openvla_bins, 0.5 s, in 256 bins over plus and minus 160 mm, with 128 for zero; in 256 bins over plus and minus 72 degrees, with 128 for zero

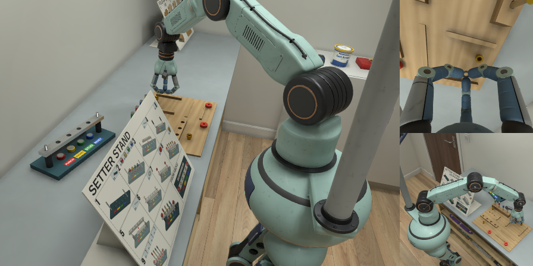R -145 -167 1334, -10 83 55, -89 -33 33, 10, tips 0 -14 132, 11 6 133, -11 6 133. Base. Camera 688, 10 -83 -56

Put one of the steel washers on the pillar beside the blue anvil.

76 130 75 131 98 109 0 128 128 128 128 128 128 128 128 128 128 128 128
